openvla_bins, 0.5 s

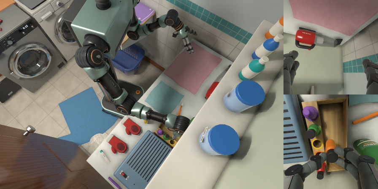R 224 240 1011, 12 39 91, 66 -72 23, 13, tips 0 -15 144, 12 15 146, -12 16 146. L 347 -350 1091, 72 47 51, 33 -88 35, 126, tips 0 75 145, 12 -74 147, -12 -74 147. Base. Camera 2033, 0 -37 -93

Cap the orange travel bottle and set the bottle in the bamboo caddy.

141 183 119 133 137 157 0 128 128 128 128 128 128 128 128 128 128 128 128 128 128 128 255 128 128 128 128 128 128 128 128 128 128 128 128
